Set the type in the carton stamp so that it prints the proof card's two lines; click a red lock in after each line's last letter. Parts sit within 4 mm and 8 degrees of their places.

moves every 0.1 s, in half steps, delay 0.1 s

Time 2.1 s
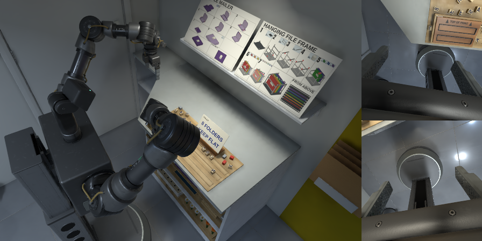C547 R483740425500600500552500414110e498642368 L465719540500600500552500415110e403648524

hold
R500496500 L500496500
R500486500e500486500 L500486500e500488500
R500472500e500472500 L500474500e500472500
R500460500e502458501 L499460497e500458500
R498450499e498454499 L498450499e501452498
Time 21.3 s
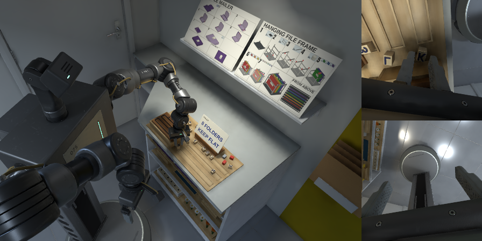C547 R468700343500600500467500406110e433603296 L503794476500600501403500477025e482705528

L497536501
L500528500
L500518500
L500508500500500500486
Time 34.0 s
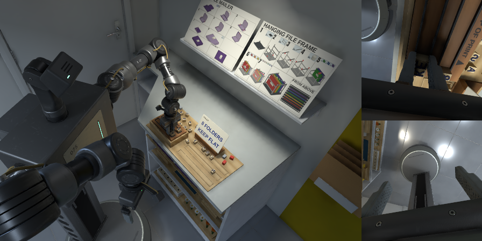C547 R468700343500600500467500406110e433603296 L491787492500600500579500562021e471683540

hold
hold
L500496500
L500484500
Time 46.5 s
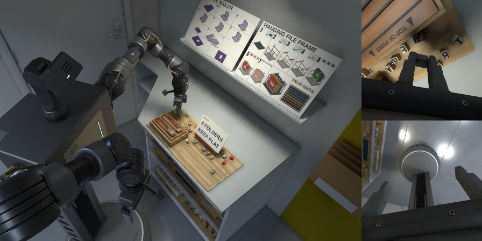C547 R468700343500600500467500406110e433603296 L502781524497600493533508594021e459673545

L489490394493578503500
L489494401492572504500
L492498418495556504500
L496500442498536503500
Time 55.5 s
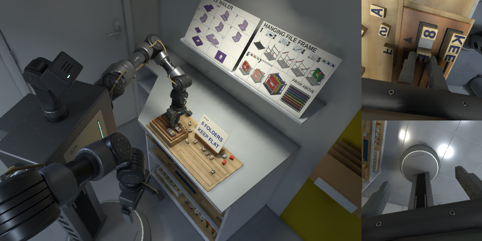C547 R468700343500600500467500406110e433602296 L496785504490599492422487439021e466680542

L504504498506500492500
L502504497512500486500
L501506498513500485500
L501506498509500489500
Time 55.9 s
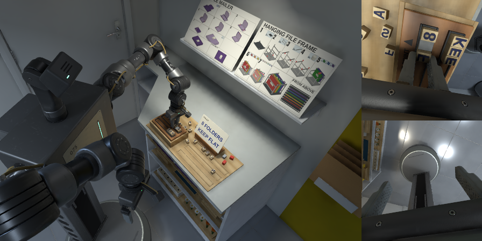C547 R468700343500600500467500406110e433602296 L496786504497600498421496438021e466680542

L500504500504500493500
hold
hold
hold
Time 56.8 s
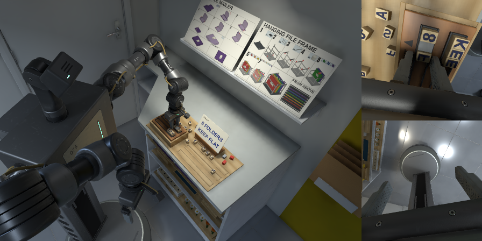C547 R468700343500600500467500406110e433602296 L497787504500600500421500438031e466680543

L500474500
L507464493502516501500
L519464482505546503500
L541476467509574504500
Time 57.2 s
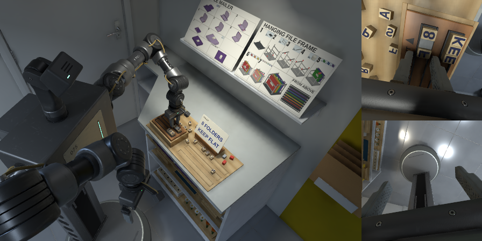C547 R468700343500600500467500406110e433602296 L497782503500600500417500444031e466680542

L562492455512590503500e572548461
L577506443512596503497e589550446
L584512436513598502500e596542436
L582518435513594499500e588532434
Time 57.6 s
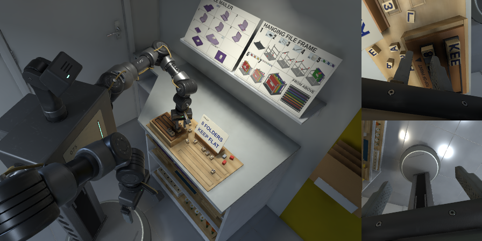C547 R468700343500600500467500406110e433603296 L510780494500600508400500502031e482689533

L582520435512594496500e585510431
L583522438512592493500e572506435
L586528437508590491500e557516440
L574534444507576493500e541526450
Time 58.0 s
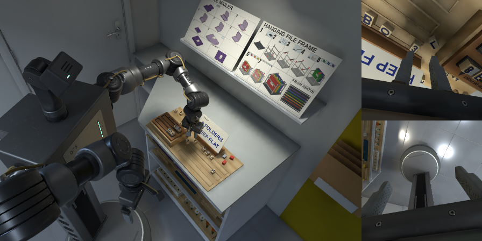C547 R468700343500600500467500406110e433603296 L526785481510599513421500562028e497692519

L560540454504556493500e531524458
L542536470502534497500
L520528485499514497500
L506516494
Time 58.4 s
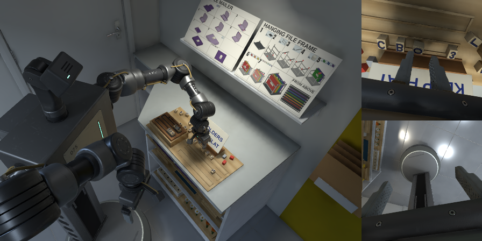C547 R468700343500600500467500406110e433602296 L537792472517598511448499585028e501696512

hold
hold
L500500500500500500500
hold
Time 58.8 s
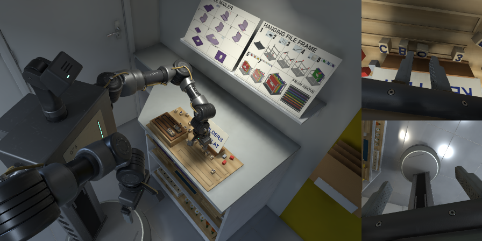C547 R468700343500600500467500406110e433602296 L538793472518598511448500585028e501696512

L498502499
L498516499500502500500
L498530499
L499536502
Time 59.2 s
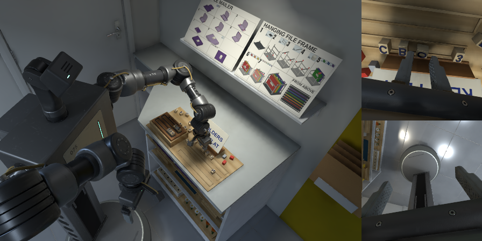C547 R468700343500600500467500406110e433602296 L537795472518598511448500586028e501698512

L499530502
L500516500
L498508499500500500489
hold
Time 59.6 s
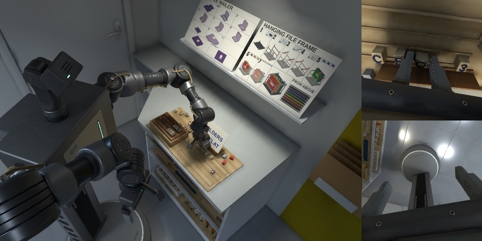C547 R468700343500600500467500406110e433602296 L537800472518598511449500586028e501700511

hold
hold
L500498500500502500500
L499486502500506500495
L494468506498516499500
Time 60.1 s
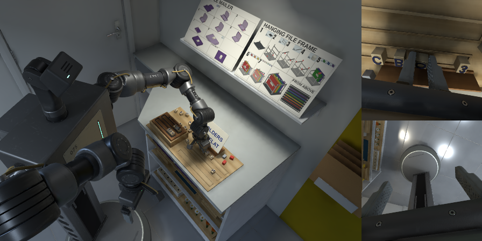C547 R468700343500600500467500406110e433602296 L537800472518598511449500586021e501699511

L476444518497536498500
L456428533494558498500
L439430548494572498500
L427442559493578500500
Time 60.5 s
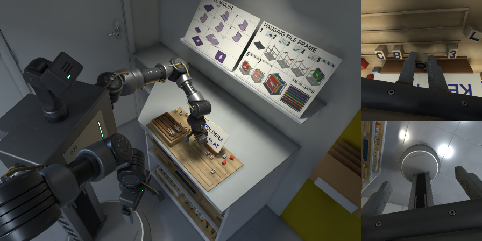C547 R468700343500600500467500406110e433602296 L532789476521598503476502597021e490690526

L419456564493578500500
L416464564492578502500
L414472567492578502500
L414476567492578504500
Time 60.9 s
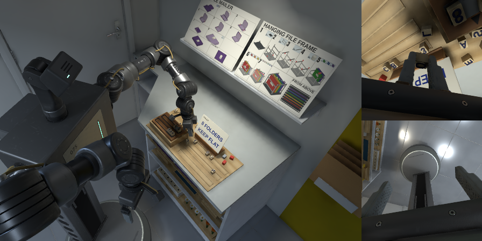C547 R468700343500600500467500406110e433602296 L516780489518598487529507595021e468680542

L414484567492576504500
L418488565495572504500e424468526
L430498554496554502500e441482516
L447506539498536503500e462490510
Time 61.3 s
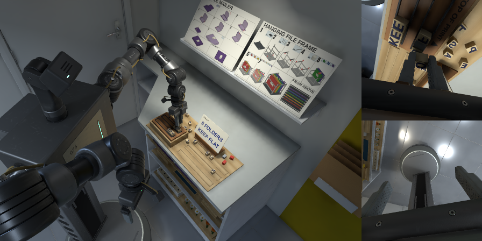C547 R468700343500600500467500406110e433603296 L499777503506597477571512570021e452673547

L470512523499518502500e487494501
L489514509
hold
L501504498
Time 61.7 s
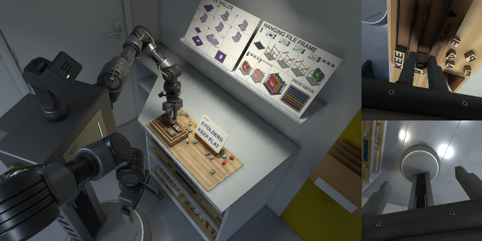C547 R468700343500600500467500406110e433602296 L494779507503597475578513561021e451672548

L500500500
hold
hold
L498516499
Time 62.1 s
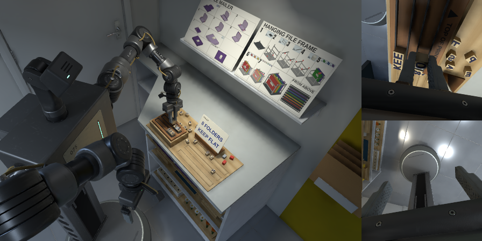C547 R468700343500600500467500406110e433602296 L494780507503597476578513561021e451672548

L498530499
L499530497
L503516499
L503508499
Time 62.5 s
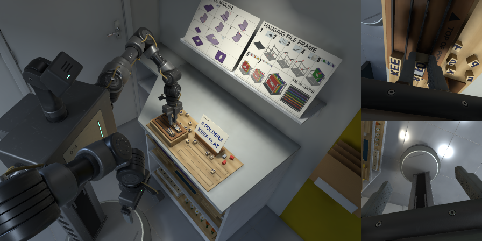C547 R468700343500600500467500406110e433602296 L494784507503597476578513561021e454674547

L504504501501500498500
L504504498507500493500
L501504496512500486500
L501506496512500486500
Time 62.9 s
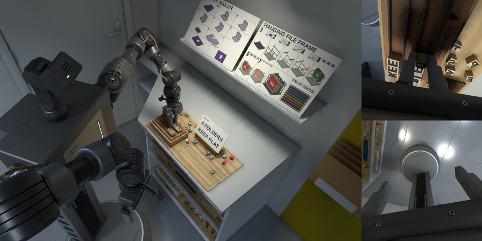C547 R468700343500600500467500406110e433602296 L495786506508598480579507561021e454674547

L499506497509500489500
L498504499504500493500
hold
hold
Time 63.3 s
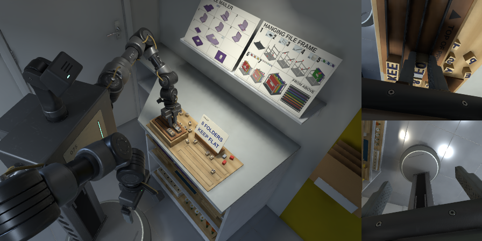C547 R468700343500600500467500406110e433602296 L495786506513598483579500562021e453674547

hold
L500500500500500500510
hold
hold
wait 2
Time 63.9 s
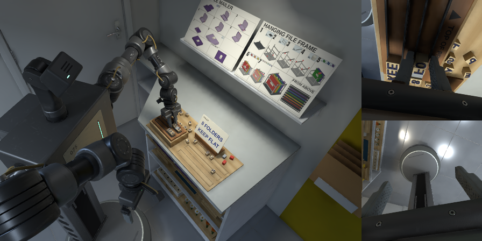C547 R468700343500600500467500406110e433602296 L495786506513598483579500562031e453674547

hold
L500492500
L500476500502496501500
L502466497502474501500
L507464490504436505500
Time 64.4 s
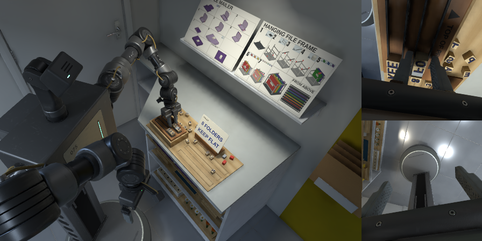C547 R468700343500600500467500406110e433602296 L495784506513598484577500563031e451673548

L516470484504406508500
L523476480504392508500
L527486477503390507500
L529490474502388508500
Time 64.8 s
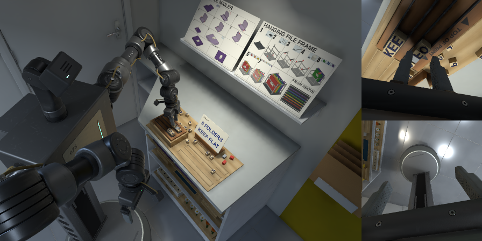C547 R468700343500600500467500406110e433602296 L498778503515599496525500597031e458675546

L529496471499388509497
L531500472499386509500
L531504472497388508500
L532506471496388507500
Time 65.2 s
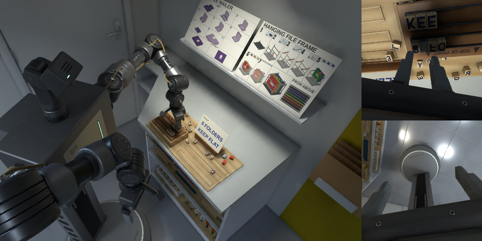C547 R468700343500600500467500406110e433602296 L504777498509599505451500587028e472681540

L532512471494388506500e556518467
L532518471492388504500e546516471
L533526472492390502500e539514473
L531536472492392502497
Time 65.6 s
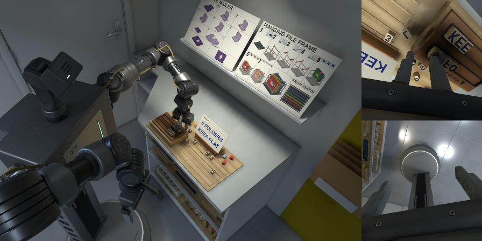C547 R468700343500600500467500406110e433602296 L510780492501600504404500528028e481685534

L528546476493412500497
L521558480496440499497
L513556487498470499500
L506538494
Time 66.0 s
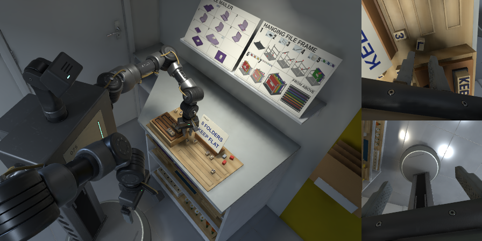C547 R468700343500600500467500406110e433603296 L515790487500600500403500476025e486690529

L501518498500498500500
hold
hold
hold
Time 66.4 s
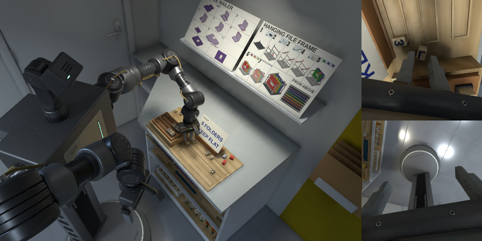C547 R468700343500600500467500406110e433603296 L516794486500600500404500473025e487692529

hold
L500516500500498500500
L500530500
L500534500
L502522501
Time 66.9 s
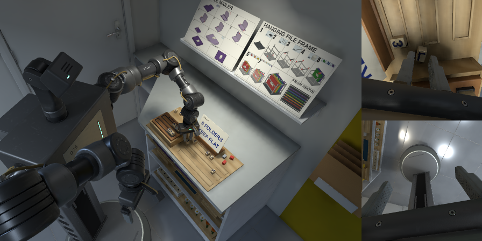C547 R468700343500600500467500406110e433603296 L516797487500600500404500472025e487694527

L500512500
L500504500500500500486
hold
hold
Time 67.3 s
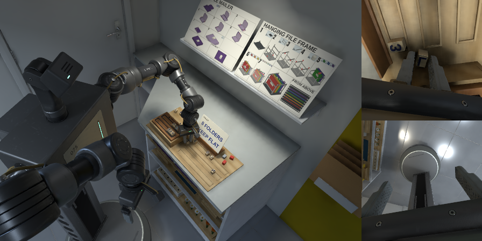C547 R468700343500600500467500406110e433603296 L516800487500600500404500472024e488695527

hold
L500498500
L500484500
L497462501498504499495
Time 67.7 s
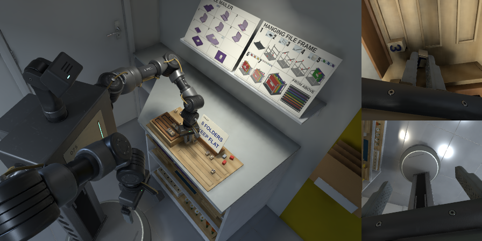C547 R468700343500600500467500406110e433603296 L516800487500600500404500472015e488694527

L491424506497520498500
L479398517491540499500
L465392534488562499500
L448408549486576500500
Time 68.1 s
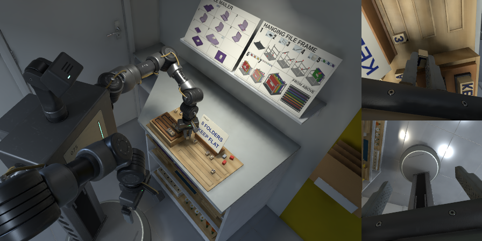C547 R468700343500600500467500406110e433603296 L514784489501600496400500490015e478685536

L435432560483584503500
L429456566484588506500
L427482569484590509500
L430504569487586508500
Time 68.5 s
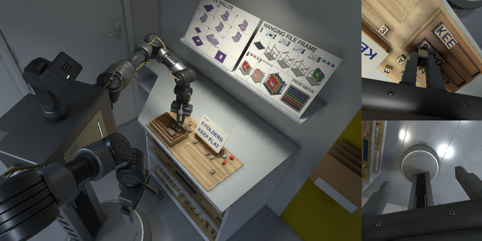C547 R468700343500600500467500406110e433603296 L501772501493599487412500547015e462676544

L442526555490566508500
L456540540494544506500
L476536522498522503500
L491524511
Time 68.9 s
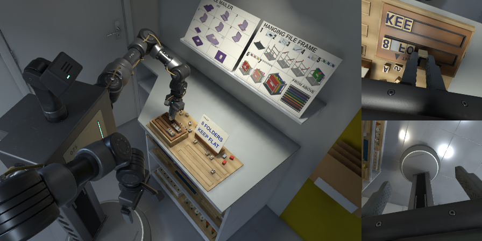C547 R468700343500600500467500406110e433603296 L490777511483597486437500578015e458675546

hold
hold
hold
hold
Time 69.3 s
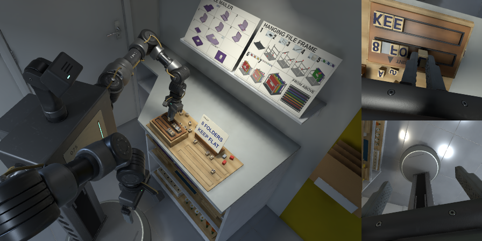C547 R468700343500600500467500406110e433603296 L490779512483598486438500579015e459675545

L500500500
L500510500
L499526497
L499532497
L501524498
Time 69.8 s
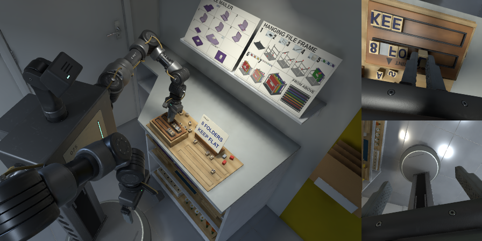C547 R468700343500600500467500406110e433603296 L490783512482597486438500579015e461677545

L504514501
L506508502
L506504502504500493500
L504504498515500481500
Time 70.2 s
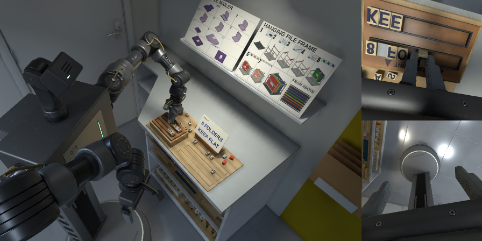C547 R468700343500600500467500406110e433603296 L491785512483598487438500579015e462678544

L501504496521500473500
L499504494519500475500
L498504496513500485500
hold
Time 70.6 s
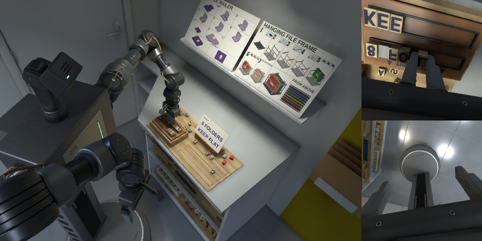C547 R468700343500600500467500406110e433603296 L491786511499600499438500579015e459676545

hold
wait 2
L500500500500500500510
L500500500500500500506
hold
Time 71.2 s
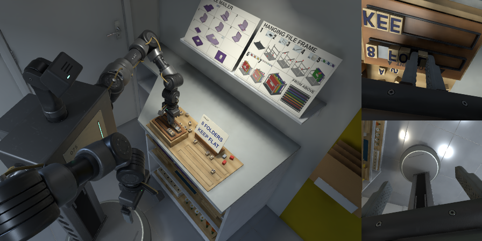C547 R468700343500600500467500406110e433603296 L491786511500600500438500579019e459676545

hold
L498492499
L499478502
L515470520500496500500
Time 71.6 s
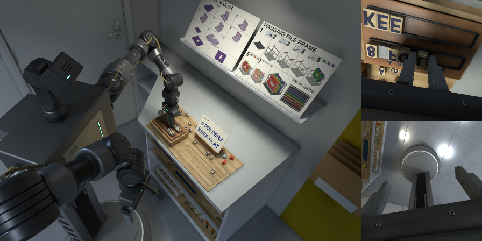C547 R468700343500600500467500406110e433603296 L491784511500600500438500579021e458675546

L546472553500488500500
L569486580500484500506
L582500596500484500500
L582520596500486500503
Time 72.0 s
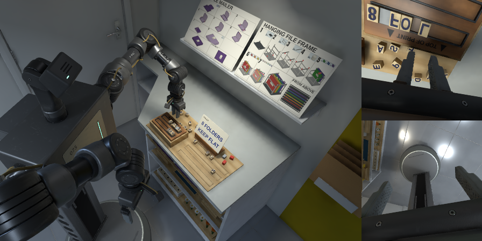C547 R468700343500600500467500406110e433603296 L502781524500600500432500573027e458675546

L579534591500486500500
L565546575501490498500
L546552553501494498500
L526548529
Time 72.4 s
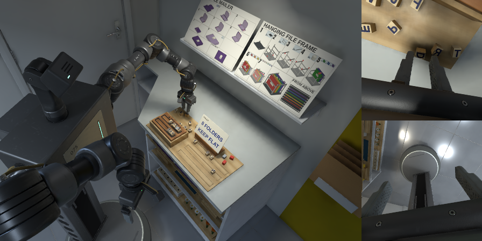C547 R468700343500600500467500406110e433603296 L516789539500600499426501568028e467681542

L510534514
L502516504
L500506500
hold
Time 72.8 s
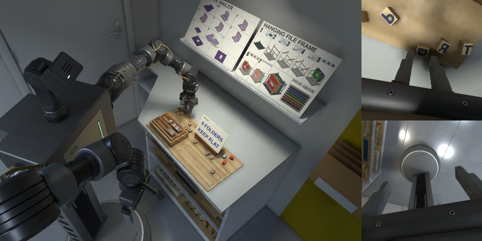C547 R468700343500600500467500406110e433603296 L517794541500600499426501568028e470684540

hold
hold
L498516499502496501500
L498532499
L499536497
